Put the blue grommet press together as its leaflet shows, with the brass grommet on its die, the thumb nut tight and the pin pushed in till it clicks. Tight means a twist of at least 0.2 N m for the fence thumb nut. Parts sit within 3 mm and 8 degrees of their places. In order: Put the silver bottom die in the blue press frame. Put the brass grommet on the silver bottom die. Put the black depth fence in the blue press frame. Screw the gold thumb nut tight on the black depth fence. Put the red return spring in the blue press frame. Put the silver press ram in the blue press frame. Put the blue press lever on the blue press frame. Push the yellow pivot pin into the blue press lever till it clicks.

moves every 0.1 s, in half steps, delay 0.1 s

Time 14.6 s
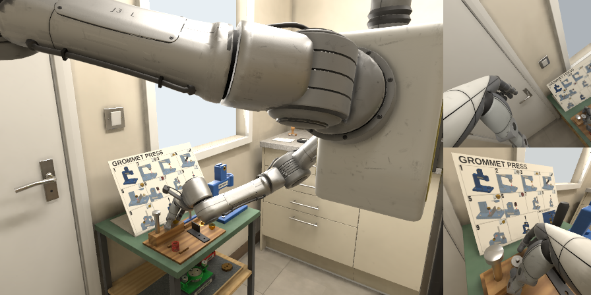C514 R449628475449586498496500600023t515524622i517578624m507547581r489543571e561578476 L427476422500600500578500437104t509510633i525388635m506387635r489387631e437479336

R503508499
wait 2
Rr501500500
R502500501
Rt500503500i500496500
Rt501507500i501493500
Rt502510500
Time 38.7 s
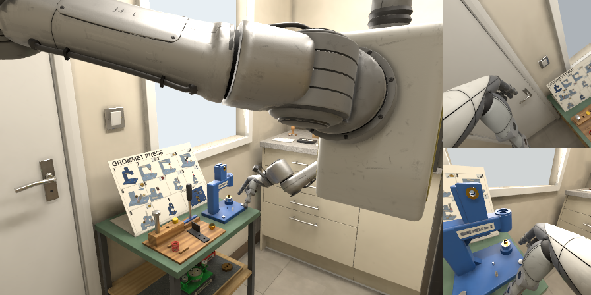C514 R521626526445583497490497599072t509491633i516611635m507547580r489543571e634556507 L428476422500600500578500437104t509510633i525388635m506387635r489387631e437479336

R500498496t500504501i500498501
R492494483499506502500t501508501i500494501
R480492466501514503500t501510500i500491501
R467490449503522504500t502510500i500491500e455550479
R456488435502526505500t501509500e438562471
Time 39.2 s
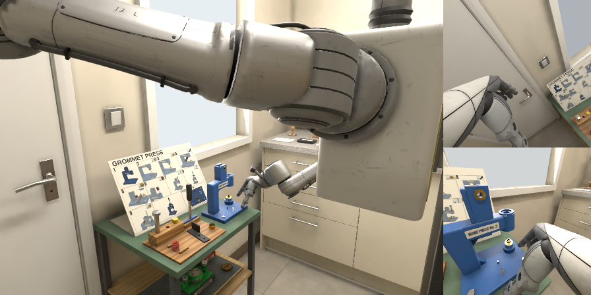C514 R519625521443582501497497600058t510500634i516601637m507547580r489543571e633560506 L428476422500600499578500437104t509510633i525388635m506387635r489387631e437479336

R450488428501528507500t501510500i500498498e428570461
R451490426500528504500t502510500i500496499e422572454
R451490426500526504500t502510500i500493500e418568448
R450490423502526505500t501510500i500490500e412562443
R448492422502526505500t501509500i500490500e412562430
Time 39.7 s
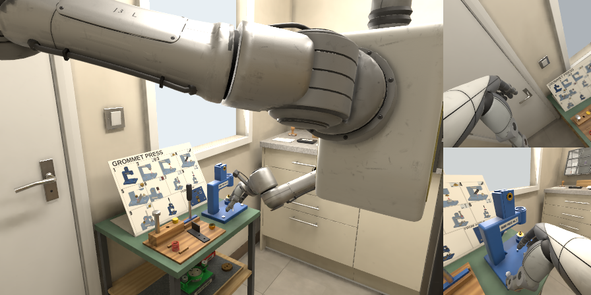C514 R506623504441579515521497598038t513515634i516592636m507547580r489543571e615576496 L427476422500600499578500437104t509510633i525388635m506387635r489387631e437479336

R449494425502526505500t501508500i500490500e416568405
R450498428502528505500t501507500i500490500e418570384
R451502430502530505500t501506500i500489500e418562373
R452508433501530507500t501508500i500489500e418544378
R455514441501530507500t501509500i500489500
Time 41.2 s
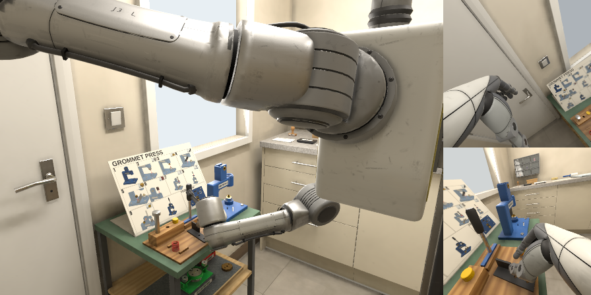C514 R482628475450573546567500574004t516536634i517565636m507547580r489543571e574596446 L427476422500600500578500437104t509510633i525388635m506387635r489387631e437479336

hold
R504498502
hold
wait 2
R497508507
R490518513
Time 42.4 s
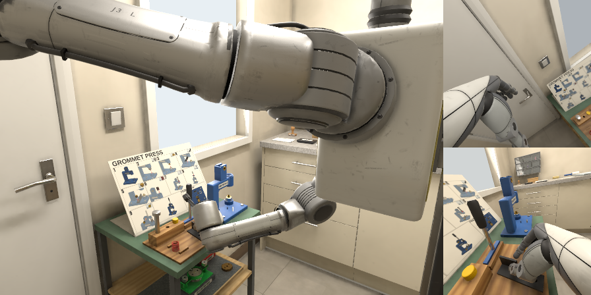C514 R479632479450573546567500574005t516536634i517566636m507547580r489543571e572595446 L427476422500600500578500437104t509510633i525388635m506387635r489387631e437479336

hold
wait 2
Rt500503500i500496500
Rt501505500i501494500
Ri501494500
Rt501504500i501494499
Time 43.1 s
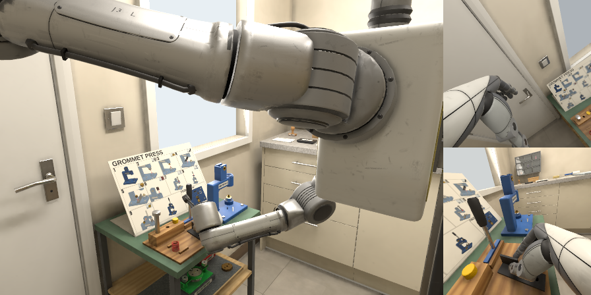C514 R478633479450573546567500574000t516538634i517562636m507547580r489543571e571595446 L427476422500600500578500437104t509510633i525388635m506387635r489387631e437479336

Rt500503500i500494499
Rt500501499i500497499
R502498501t500506497i501493497m500500498r500500498
Rt501512496i502489496m500500496r500500497
R502496501t501513496i502488496r500500497
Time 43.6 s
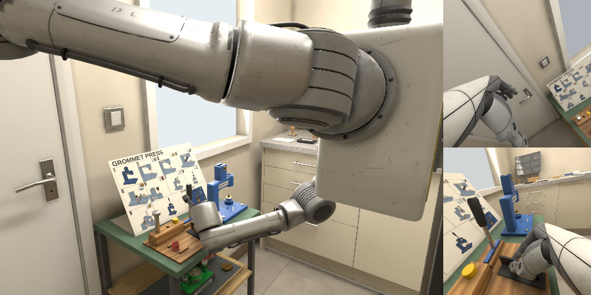C514 R478633479450573546567500574000t517540634i518558635m507547579r489543571e571595446 L427476422500600500578500437104t509510633i525388635m506387635r489387631e437479336

R503492499t501512496m500500497r500500497
R503484499t501511496i502488495m500500497r500500497
R503476499t501511496m500500497r500500497
R504470502t501512496m500500497r500500497
R504472502t501512496m500500497r500501497
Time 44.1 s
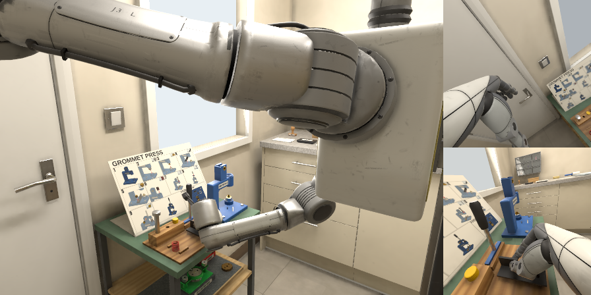C514 R478630479450573546567500574000t517541634i518557635m507547574r489543566e571595447 L427476422500600500578500437104t509510633i525388635m506387635r489387631e437479336

R502478501t501512496m500500497r500501497
Rt501512496m500500497
Rt501512496m500501497r500501498
Rt501512496
Rt501512496m500501499r500501499
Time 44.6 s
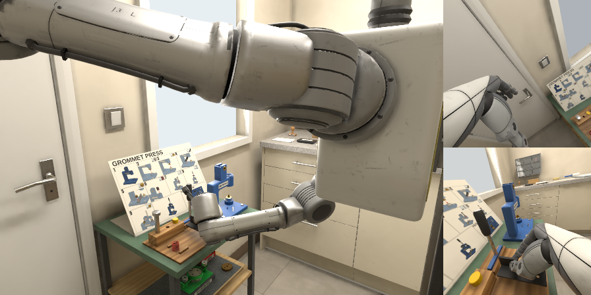C514 R478626479450573546567500574000t517541634i518557635m507548569r489545561e571595447 L427476422500600500578500437104t509510633i525388635m506387635r489387631e437479336

R514494504t501512496r500502499e504500511
R529488514t501512496e519504520
R552480525t501512496e543510527
R576472531t501512496e565514531
R590466538501500498500t500512496e579514535
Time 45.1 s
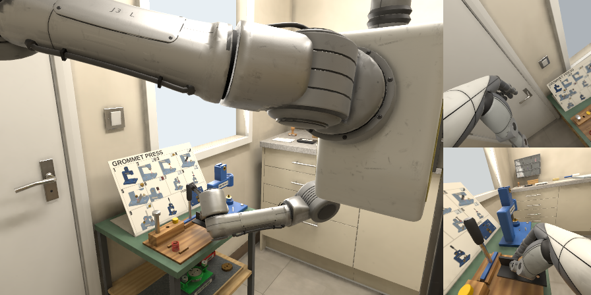C514 R486623482450573546567500574000t517541634i518557635m507549568r489547560e576596451 L427476422500600500578500437104t509510633i525388635m506387635r489387631e437479336

R593466542501498498500t500512496e582512532
R589470551t500512496e582514508
R584478562t500512496e579516482
R573494574503500499500t500512496e568514472
R558510587t500512496e554504499
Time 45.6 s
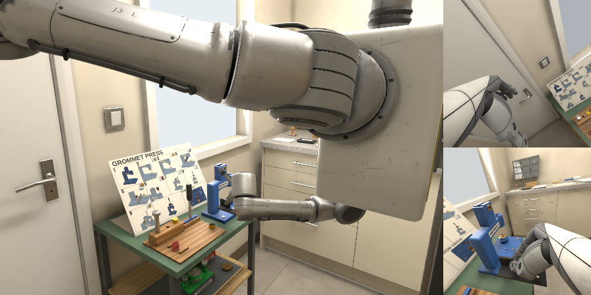C514 R508616496449574545566500575000t517541634i518557635m507549568r489547560e599600454 L427476422500600500578500437104t509510633i525388635m506387635r489387631e437479336

R541524597503500499500t500512496e539492530
R524536600503500499500t500512496e523486544
R504536586t500512496i502489496e503486541
R485528566t500512496
R469516547500498500500t500512496
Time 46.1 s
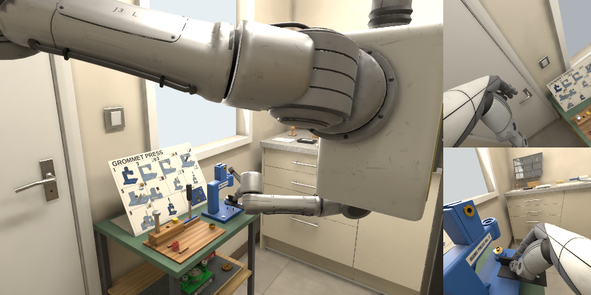C514 R515624519450574545566498575000t517541634i518557635m507549568r489547560e608598460 L427476422500600500578500437104t509510633i525388635m506387635r489387631e437479336

R459506536t500511496
R459502531t500511496
R466504526t500511496
R476504518t500511496e470490517
R489500508t500511496
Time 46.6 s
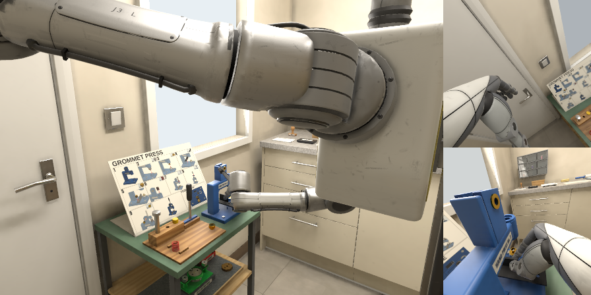C514 R505626528450574545565498576000t517542634i518558635m507549568r489547560e598596465 L427476422500600500578500437104t509510633i525388635m506387635r489387631e437479336

Rt500511496
Rt500511496
Rt500511496
Rt500511496
R500500500501502498500t500511496
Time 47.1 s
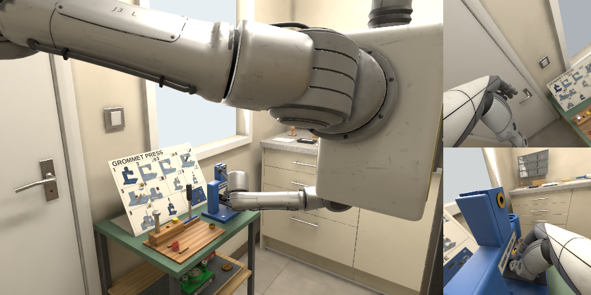C514 R504626529450574545565498576000t517542633i518558635m507549568r489547560e597595466 L427476422500600500578500437104t509510633i525388635m506387635r489387631e437479336

R499502497t500511496
R499504497502502501500t500511496
R501506498t500511496
R503506499t500511496
R503506499t500511496
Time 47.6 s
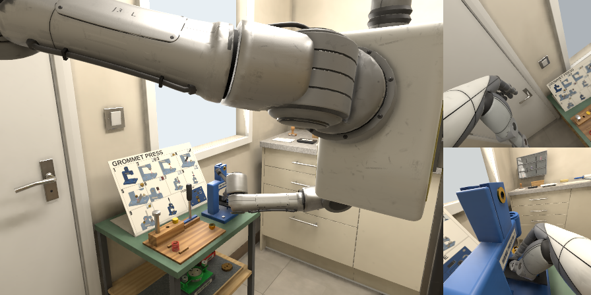C514 R504628529450573546566497575000t517542633i518558635m507549568r489547560e596596466 L427476422500600500578500437104t509510633i525388635m506387635r489387631e437479336

R503506499t500511496
R503508499t500511496
R503510499t500511496
R503512499t500511496
R503510499t500511496
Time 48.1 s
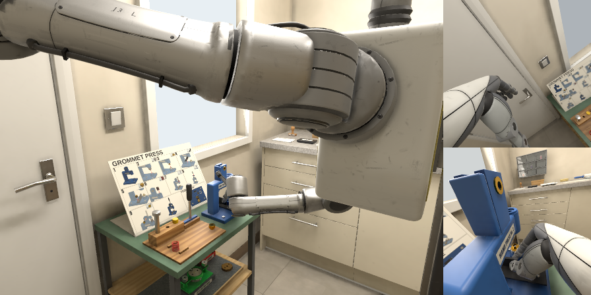C514 R504630529451574546566497575000t517541633i518558635m507549568r489547560e596596465 L427476422500600500578500437104t509510633i525388635m506387635r489387631e437479336

R503506499t500511496
Rt500511496
R503500499t500511496
Rt500511496i502488495
Rt500511496
Rt500506498i501494498
Rt500501500i500500501
Rt500499500i500501500
hold
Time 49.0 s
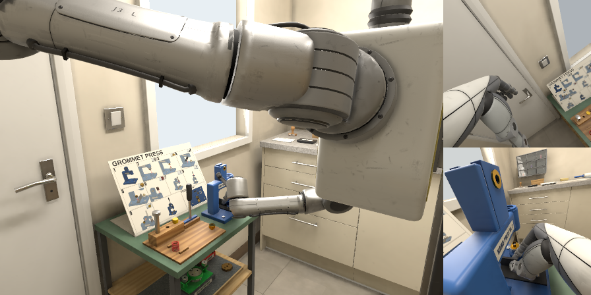C514 R504631529450573546566497575000t517541634i518559636m507549568r489547560e596596465 L427476422500600500578500437104t509510633i525388635m506387635r489387631e437479336

Rt500499500i500501499
Rt500499500
Rt499495500i499506500m500500501
Rt498490500i498510500m500501504r500498505
Rt498488500i499513500m500499507r500497507
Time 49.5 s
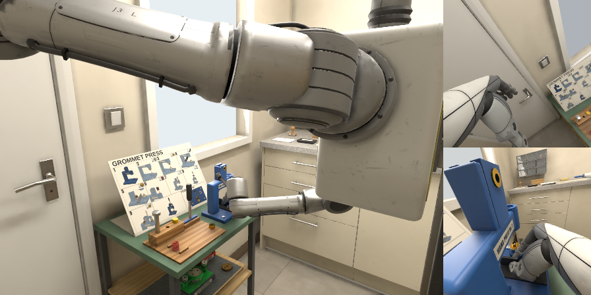C514 R504632529451574546566497575001t517538634i518561635m507549568r489547560e596596465 L427476422500600500578500437104t509510633i525388635m506387635r489387631e437479336

Rt498489500i499511500m500499504r500497507
Rt499494500i499509500m500498505r500499506
Rt500498500i499509501m500498504
Ri499510501m500499504r500500503
Ri499510501
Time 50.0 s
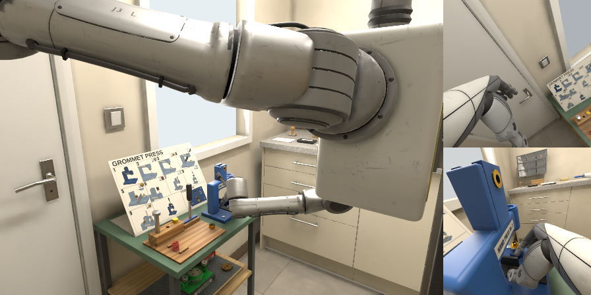C514 R504632528450573546566497575018t514525634i517571634m507546577r489544570e596596464 L427476422500600500578500437104t509510633i525388635m506387635r489387631e437479336

R511494496i499511502m500501502
R520486485i499511502
R529476472498500499500i499510501
R532468460498498499500i499503500e529508489
R520468443498490495500i500496500e527506490
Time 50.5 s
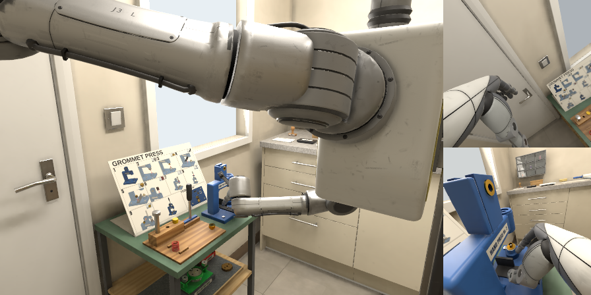C514 R507629525451574546566497575024t514525634i516582636m507547580r489544571e599597463 L427476422500600500578500437104t509510633i525388635m506387635r489387631e437479336

R492480423494478488500i501494500e510504489
R471490411492468485500i501495499e497504488
R466496409491464482500i500497499e491504491
R467496416491464482500e488502497
R468496427490464484500e486498502
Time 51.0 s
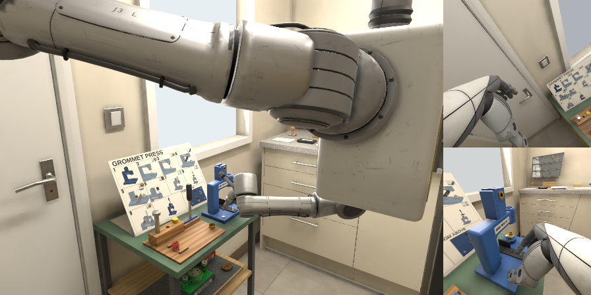C514 R504625505451581532549496587021t514525634i516577635m507547580r489544571e603599459 L427476422500600500578500437104t509510633i525388635m506387635r489387631e437479336

R468504441490464484500e483494508
R469514452490466484500e482492514
R471516464491470487500
R475514473492476489500
R484510482494484493500
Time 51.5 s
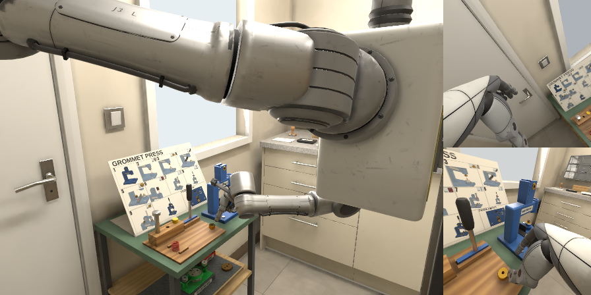C514 R496627489457590510520498598021t514525634i516577635m507547580r489544571e599598461 L427476422500600500578500437104t509510633i525388635m506387635r489387631e437479336

hold
hold
hold
R497512501
R493524501
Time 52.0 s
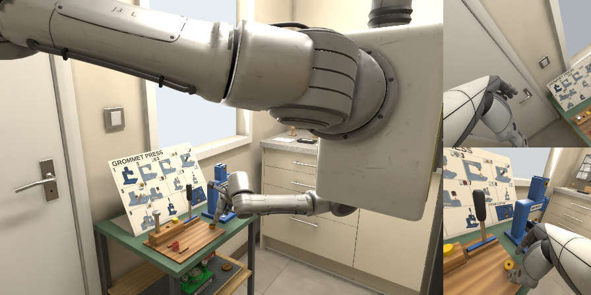C514 R493629486459591505513500599021t514525634i516577635m507547580r489544571e598597462 L427476422500600500578500437104t509510633i525388635m506387635r489387631e437479336

R491526500
R493520501
R496514500
R497512501
hold
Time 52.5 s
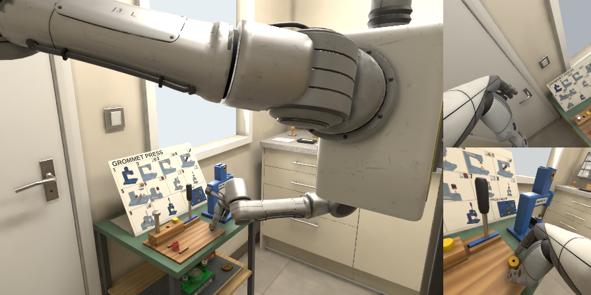C514 R491635487459591505513500599021t514525634i516577635m507547580r489544571e596597461 L427476422500600500578500437104t509510633i525388635m506387635r489387631e437479336

hold
hold
Rt500502500i500498500
Rt501505500i500494500
Rt501508500i500491500
hold
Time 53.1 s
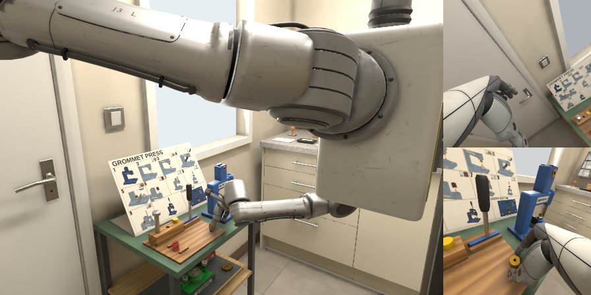C514 R491636487459591505513500599016t515528634i516573635m507547580r489544571e596597460 L427476422500600500578500437104t509510633i525388635m506387635r489387631e437479336

Ri501497499r500500499
Rt500507498i501493498m500500497r500500497
Rt501513496i502488496
Rt501512497m500500496r500500497
R503496499t501512497i502488497m500500497r500500497
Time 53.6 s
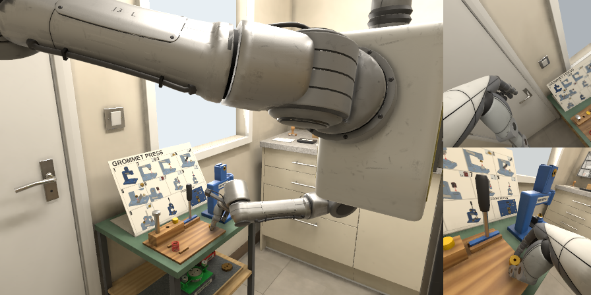C514 R491636487459591505513500599009t516533633i517568635m507547577r489544569e596597460 L427476422500600500578500437104t509510633i525388635m506387635r489387631e437479336

R503492499t501512497m500500497r500500497
R503484499t501512497m500500497r500500497e493496510
R502476501t500512497m500500497r500501497
R502472501t501512497i501488496m500500497r500501497
R502472501t501512497m500500497r500501497
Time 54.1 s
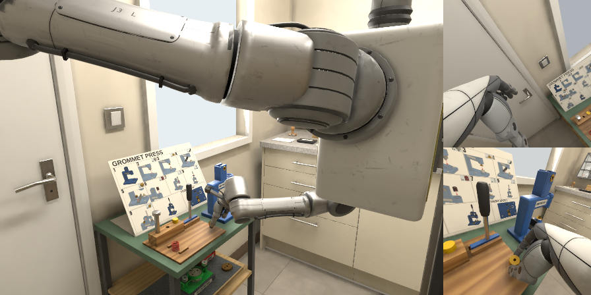C514 R491632487459591505513500599009t516533634i517568635m507547572r489544564e596597462 L427476422500600500578500437104t509510633i525388635m506387635r489387631e437479336

R501478498t501512497m500500497
R503488499t501512497m500501497r500501498
R502496501t501512497
R502498501t501513497r499501499
Rt501513497
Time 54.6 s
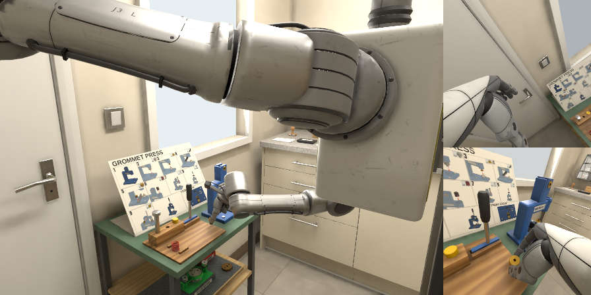C514 R491629487459591505513500599010t516532634i517568635m507548568r489546560e595597462 L427476422500600500578500437104t509510633i525388635m506387635r489387631e437479336

R509496509500498500500t501513496r500501500
R521492525500494500500t501513496
R537486548500488500500t501512496e546488544
R556484568498480499500t501512497e572478563
R567484583497478501500t501512497e587468570
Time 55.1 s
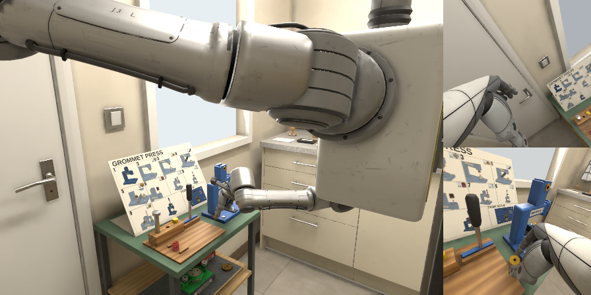C514 R496627494459591503506500600010t516533634i516568635m507548568r489547560e600596466 L427476422500600500578500437104t509510633i525388635m506387635r489387631e437479336

R567482591497478501500t501512497e586460567
R558488592499480502500t501512497e574456564
R546496590499482502500t501512497e559456557
R533508571500488500500t501512497e540466541
R520518538500494500500t501512497
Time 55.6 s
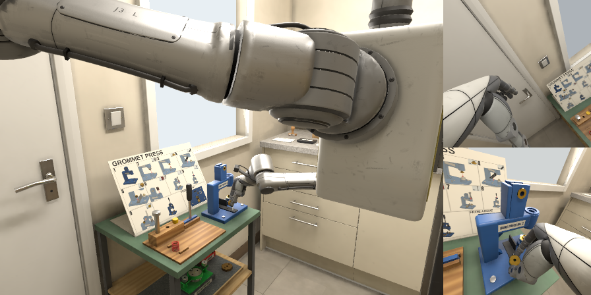C514 R510625517459591493488502599010t516532634i517568635m507548568r489547560e621586483 L428476422500600500578500437104t509510633i525388635m506387635r489387631e437479336

R509520513500496500500t501512497
Rt501512496
Rt501513496
Rt501512497
Rt501512497
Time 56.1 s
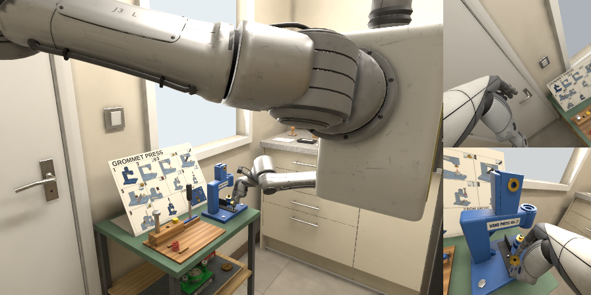C514 R512628520460591492485502599009t516533634i516568635m507548568r489547560e625583485 L427476422500600500578500437104t509510633i525388635m506387635r489387631e437479336

Rt501512497
Rt501512497i502489497
R499498497t501512497
Rt501512497
Rt501512496
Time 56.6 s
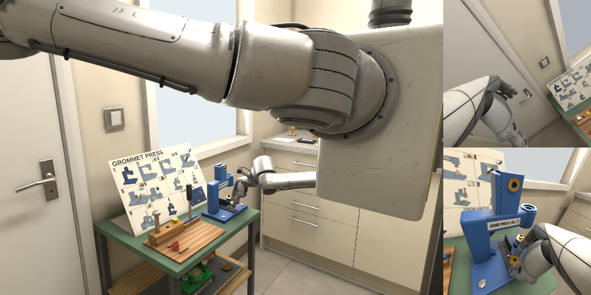C514 R512628520460591492485502599010t516533634i517568635m507548568r489547560e624584485 L427476422500600500578500437104t509510633i525388635m506387635r489387631e437479336

Rt501512496
Rt501512496
Rt501512497
R504500497502500501500t501511497
R504502497t501511497
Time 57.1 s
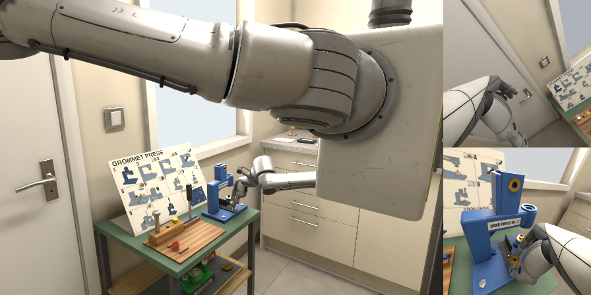C514 R512628520460591492485502599009t516533633i517568635m507548568r489547560e624584485 L427476422500600500578500437104t509510633i525388635m506387635r489387631e437479336

R502506496t501512497
R502508496503500499500t501512497
R503512499t501512497
R503512499500502500500t501512497
R501506498499510502500t501512497
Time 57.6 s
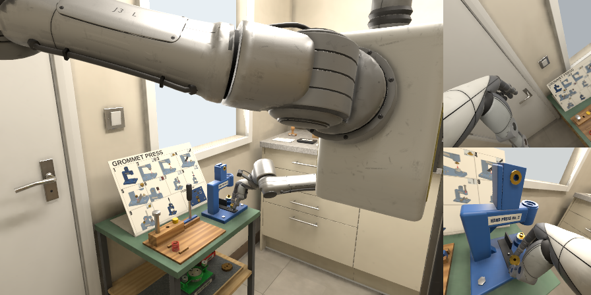C514 R512631519460591494485500599009t516533634i517568635m507548568r489547560e624585484 L427476422500600500578500437104t509510633i525388635m506387635r489387631e437479336

R502500496500518500500t501511496
R502500496500528500500t501512496
R502500496500532500500t501511497i501488496
R501500494500534500500e460522472
R501500494501536498500
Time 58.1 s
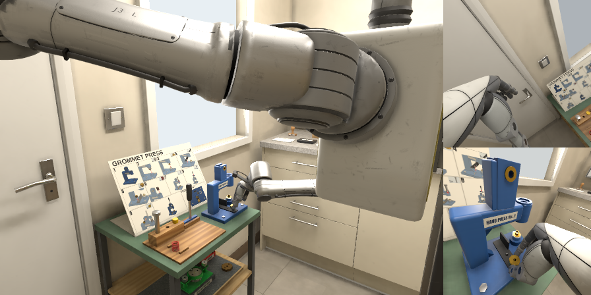C514 R512632519459591502507501600009t516533633i517568635m507548568r489547560e620589478 L427476422500600500578500437104t509510633i525388635m506387635r489387631e437479336

R501500494501536498500
R500500496500534500500
R500500496500526500500
R502500496500520500500
hold
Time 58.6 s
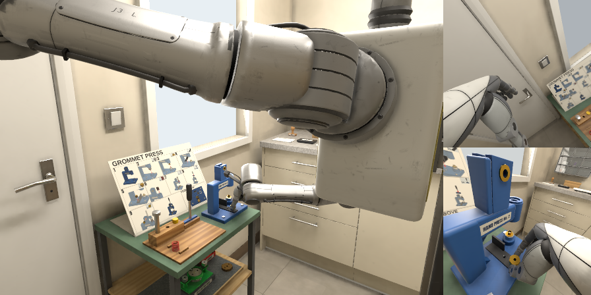C514 R512632519461591513534501594009t516533633i516568635m507548568r489547560e610594470 L427476422500600500578500437104t509510633i525388635m506387635r489387631e437479336

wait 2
Rt500506499i501494499
Rt500499500i500499500
R501498498i500501500
Rt500499500
R497498501501500498500
R488496506500496496500
R481494507500494496500e477490520
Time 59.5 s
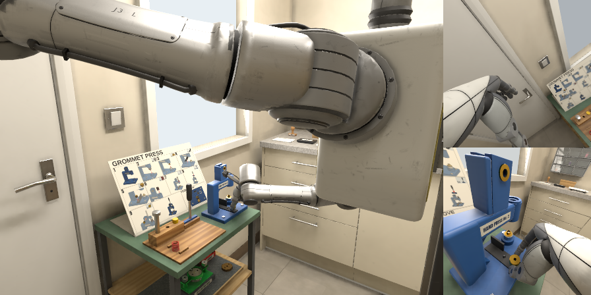C514 R512632519462591515537501593012t515532634i516571635m507548568r489547560e607595469 L427476422500600500578500437104t509510633i525388635m506387635r489387631e437479336

R479494508499494497500
R485498499499496497500t500499500i500501500m500499504r500499503
R493498481t500498500m500500505r500497506
R507498475i500502500m500497506r500497507
R524498482t500498500m499499506r500498507
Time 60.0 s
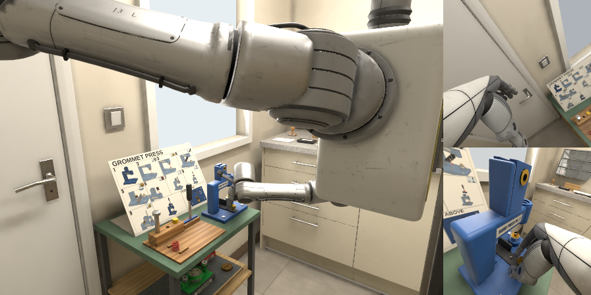C514 R507631519465593512533500594013t515531634i516571635m507548571r489545563e603594471 L427476422500600500578500437104t509510633i525388635m506387635r489387631e437479336

R535500481m499500505r500500504
R540500468i499495499m500501504
R534500485i499490499e526500497
R523498531i500488499m500500501e514488522
R505498555
